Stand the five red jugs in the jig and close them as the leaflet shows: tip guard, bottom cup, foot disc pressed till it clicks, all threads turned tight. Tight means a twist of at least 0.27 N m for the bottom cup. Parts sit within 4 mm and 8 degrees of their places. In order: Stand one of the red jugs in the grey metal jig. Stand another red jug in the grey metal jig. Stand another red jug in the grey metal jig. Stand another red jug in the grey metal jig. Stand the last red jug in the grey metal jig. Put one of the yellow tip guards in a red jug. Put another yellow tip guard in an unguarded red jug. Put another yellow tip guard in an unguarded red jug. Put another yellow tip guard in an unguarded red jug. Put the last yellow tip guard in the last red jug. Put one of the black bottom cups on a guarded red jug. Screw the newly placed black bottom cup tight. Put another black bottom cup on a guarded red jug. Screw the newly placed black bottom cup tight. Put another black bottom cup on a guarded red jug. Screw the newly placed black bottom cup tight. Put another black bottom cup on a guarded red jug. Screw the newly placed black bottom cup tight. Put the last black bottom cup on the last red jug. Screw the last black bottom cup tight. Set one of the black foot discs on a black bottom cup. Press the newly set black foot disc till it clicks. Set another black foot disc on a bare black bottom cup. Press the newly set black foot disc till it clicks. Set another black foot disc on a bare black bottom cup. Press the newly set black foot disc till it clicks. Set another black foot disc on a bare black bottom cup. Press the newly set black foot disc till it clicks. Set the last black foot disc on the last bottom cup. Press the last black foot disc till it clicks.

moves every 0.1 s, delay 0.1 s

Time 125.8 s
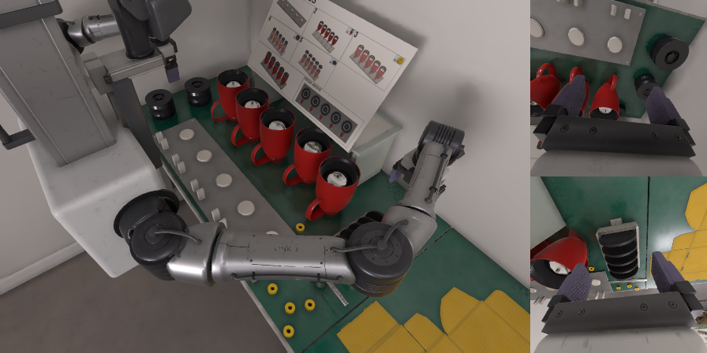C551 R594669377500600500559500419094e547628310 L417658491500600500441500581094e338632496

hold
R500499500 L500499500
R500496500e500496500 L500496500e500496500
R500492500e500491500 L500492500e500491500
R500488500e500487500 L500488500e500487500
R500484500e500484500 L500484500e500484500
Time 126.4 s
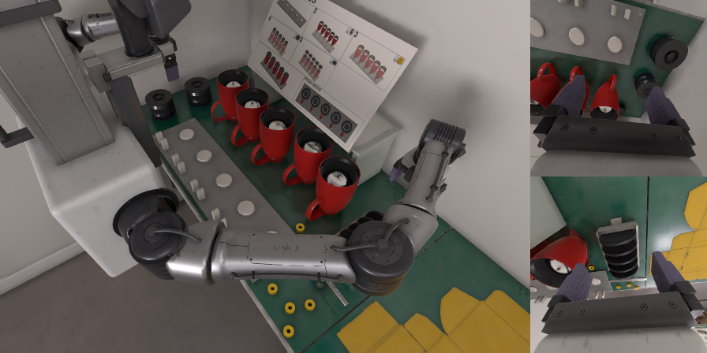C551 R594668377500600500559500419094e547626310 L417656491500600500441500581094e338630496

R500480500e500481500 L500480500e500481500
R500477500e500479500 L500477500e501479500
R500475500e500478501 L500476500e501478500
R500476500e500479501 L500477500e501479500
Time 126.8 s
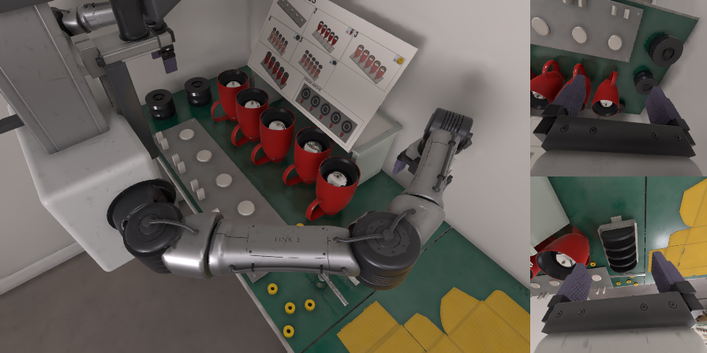C551 R594659377500600500559500419094e547619310 L417648491500600500441500581094e338622496

R500480500e500481501 L500480500e500481500
R500484500e500484500 L500483500e500483500
R500485500e500484500 L500485500e500484500
R500485500e500484500 L500484500e500484500
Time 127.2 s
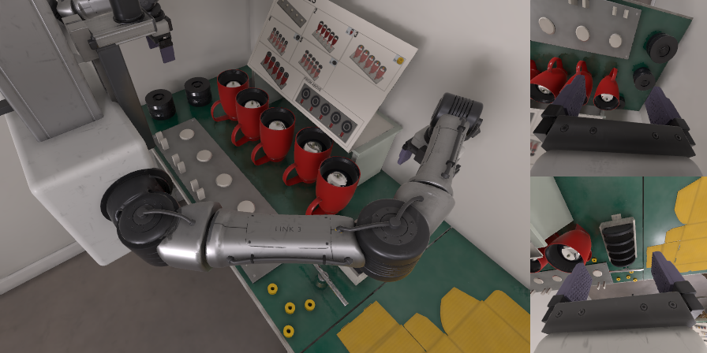C551 R594649377500600500559500419094e547609310 L417638491500600500441500581094e338612496

R500485500e500484500 L500485500e500485500
R500485500e500485500 L500485500e500485500
R500485500e500485500 L500485500e500485500
R500485500e500485500 L500485500e500485500
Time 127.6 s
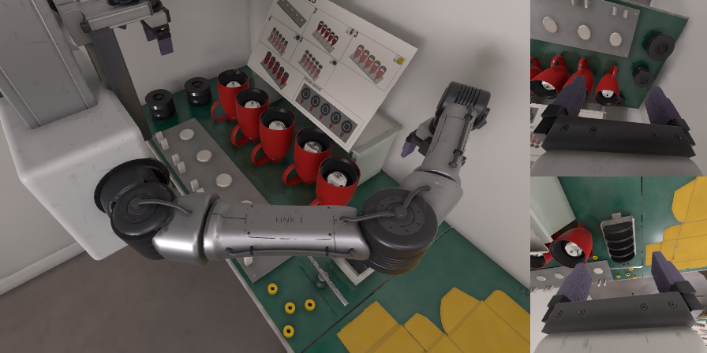C551 R594644377500600500559500419094e547604310 L417633491500600500441500581094e338608496

R500485500e500485500 L500485500e500485500
R500485500e500485500 L500485500e500485500
R500485500e500485500 L500484500e500485500
R500486500e500486500 L500486500e500486500
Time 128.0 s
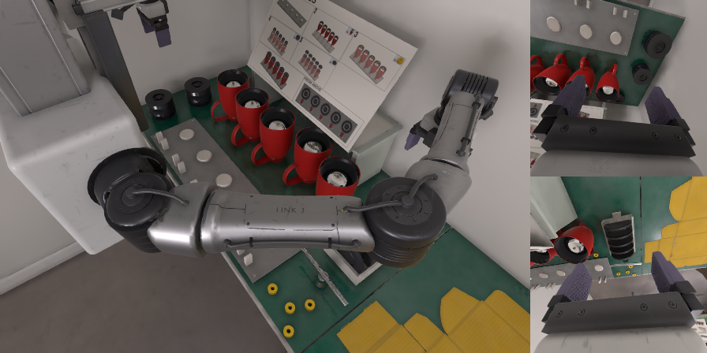C551 R594637377500600500559500419094e547596310 L417625491500600500441500581094e338599496

R500485501e500486500 L500486500e500486500
R500485500e500485500 L500485500e500485500
R500484500e500484500 L500484500e500484500
R500485500e500484500 L500485500e500484500
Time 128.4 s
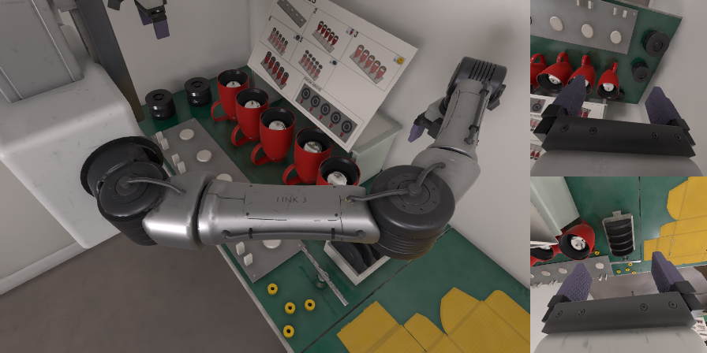C551 R594630377500600500559500419094e547589310 L417619491500600500441500581094e338593496

R500483500e500483500 L500483500e500483500
R500483500e500483500 L500483500e500483500
R500483500e500484500 L500484500e500483500
R500483500e500483500 L500483500e500483500
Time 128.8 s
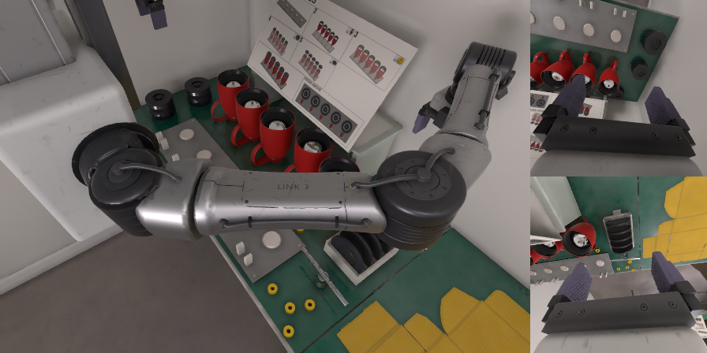C551 R594624377500600500559500419094e547584310 L417613491500600500441500581094e338588496

R500484500e500483500 L500483500e500483500
R500483500e500483500 L500483500e500483500
R500482500e500483500 L500483500e500483500
R500483500e500483500 L500483500e500484500
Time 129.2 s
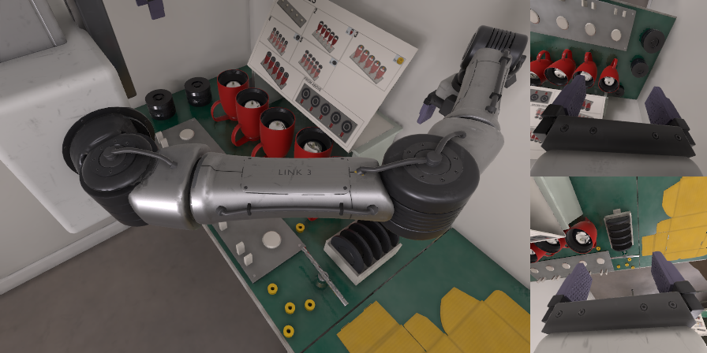C551 R594617377500600500559500419094e547577310 L417605491500600500441500581094e338580496

R500485500e500484500 L500485500e500485500
R500485500e500485500 L500485500e500485500
R500484500e500485500 L500484500e500484500
R500484500e500484500 L500483500e500484500
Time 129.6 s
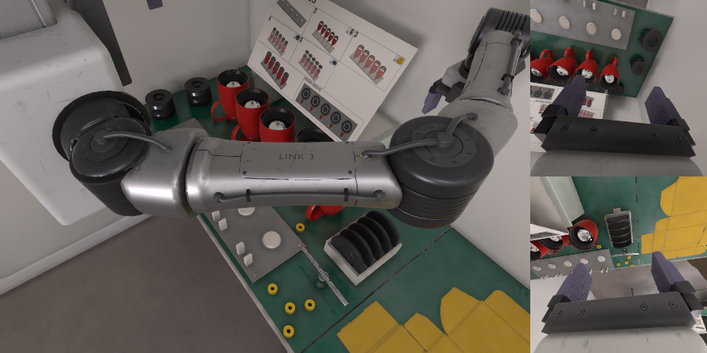C551 R594609377500600500559500419094e547568310 L417598491500600500441500581094e338572496

R500485500e500484500 L500484500e500484500
R500484500e500484500 L500484500e500484500
R500484500e500484500 L500485500e500484500
R500484500e500484500 L500485500e500484500
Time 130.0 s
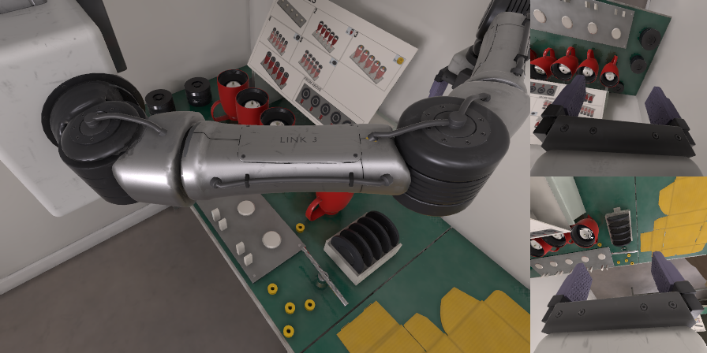C551 R594603377500600500559500419094e547563310 L417592491500600500441500581094e338567496

R500484500e500484500 L500484500e500484500
R500484500e500484500 L500484500e500484500
R500484500e500484500 L500484500e500484500
R500485500e500484500 L500485500e500484500
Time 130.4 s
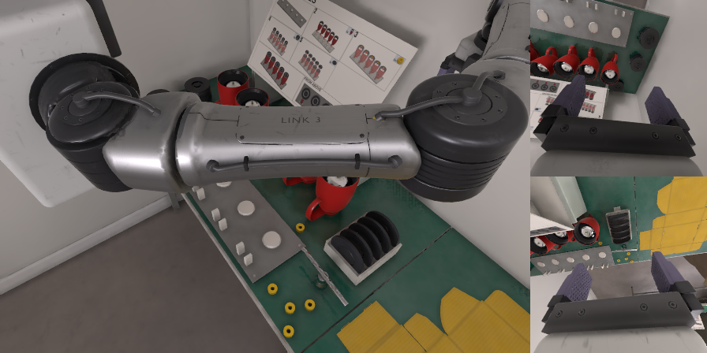C551 R594596377500600500559500419094e547556310 L417585491500600500441500581094e338560496

R500489500e500486500 L500488500e499485500
R500493500e500490500 L500493500e499489500
hold
hold
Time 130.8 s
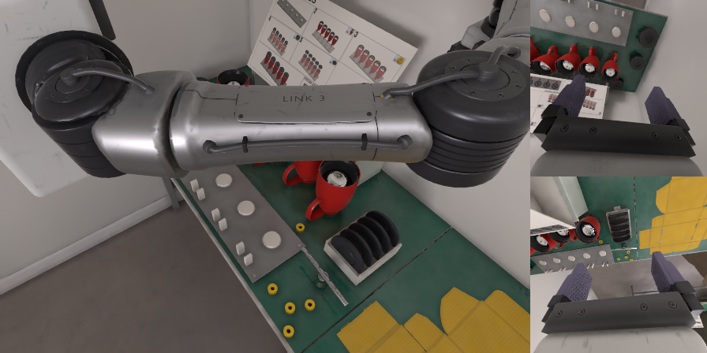C551 R594591377500600500559500419094e547550310 L417580491500600500441500581094e338554496

hold
hold
R495506505500497500500 L504506500500503500500
R488514510500493500500 L510516499500507500500
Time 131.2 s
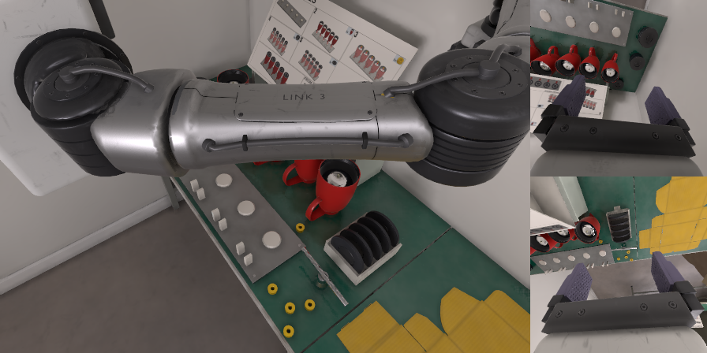C551 R594591377500600500559500419094e547551310 L417580491500600500441500581094e338554496

R478527518500487500500 L518530498500513500500
R470538525500483500460 L526541497500518500460
R465545530500480500460 L530549496500522500460
R463546532500478500460e502517515 L532553496500524500460
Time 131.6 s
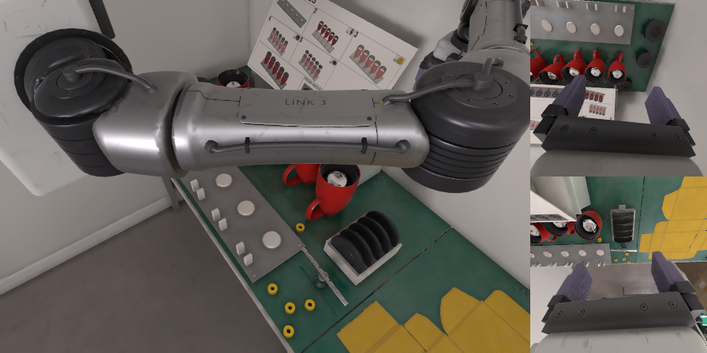C551 R586602384500600500572500431094e548555312 L424592490500600500456500590094e343551498

R463547531500478500500 L533554496500524499500
R463547531500478500500 L534554496500524499500e546502515
R463547531501478501460 L533554496500524499460e545515514
R463546531501478500460 L534555495500524499460e548522511
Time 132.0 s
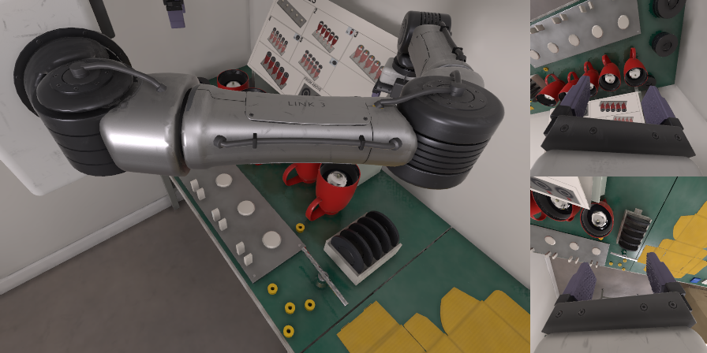C551 R568625399500600499592500461071e548565322 L439617488499600500494500600072e366550506

R462547531500478500464 L534554495500524499462e549519508
R462547531500478500500 L534553496500524499500
R463546532500478500500 L534553497500524499500
R463547531500479500500 L534555496500524499500
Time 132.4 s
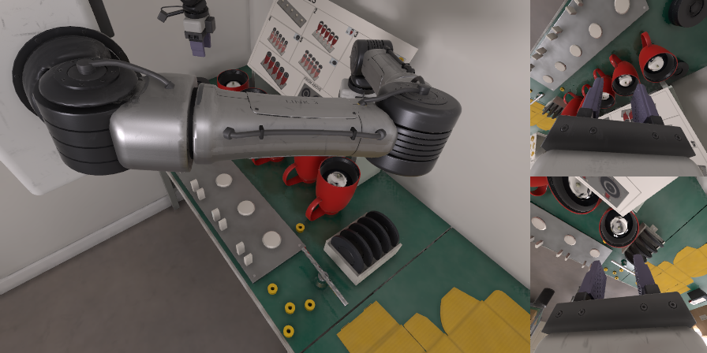C551 R554642410500600500599500489041e546573332 L452638487500600500525500597041e382556509

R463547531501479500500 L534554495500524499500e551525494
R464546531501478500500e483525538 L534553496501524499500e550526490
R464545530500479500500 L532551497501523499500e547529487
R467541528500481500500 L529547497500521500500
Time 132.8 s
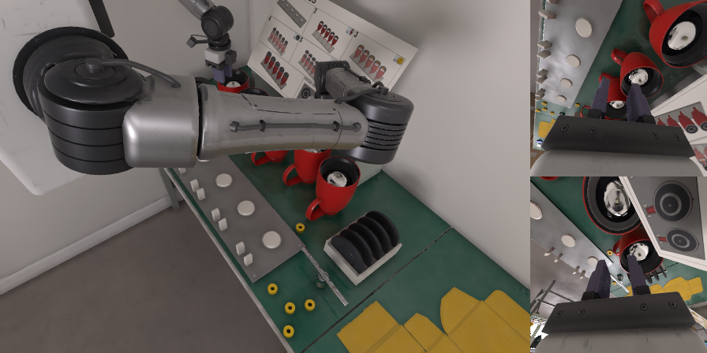C551 R538663424500600500598500521030e540585348 L466661485500600500557500582030e404567506

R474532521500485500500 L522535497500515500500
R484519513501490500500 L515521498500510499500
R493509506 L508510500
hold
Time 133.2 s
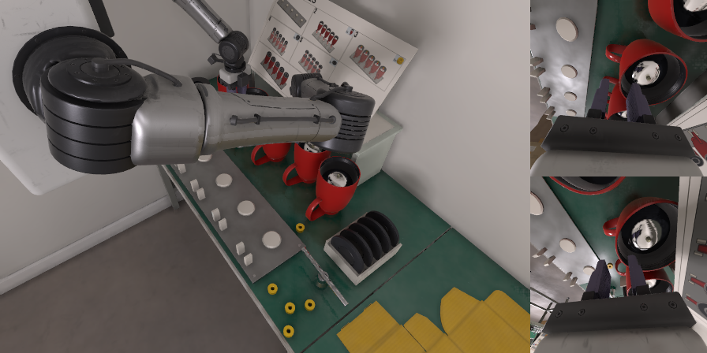C551 R526677433500600500590500543030e531594360 L476677484500600499575501566030e417577501

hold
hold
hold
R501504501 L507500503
